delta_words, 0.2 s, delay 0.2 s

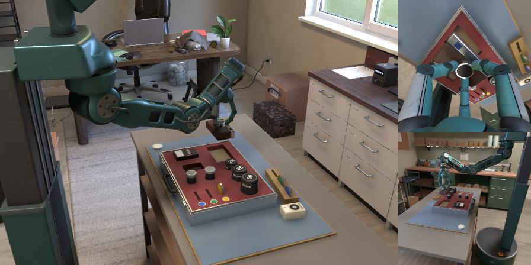R 73 677 1428, 0 100 0, 56 0 -83, 31, tips 0 -23 151, 21 12 151, -21 12 152. Base. Camera 885, -1 45 89, 100 1 0

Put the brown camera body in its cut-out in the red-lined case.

R down 34 close 15t500523488i472484482m530481480 B500500500
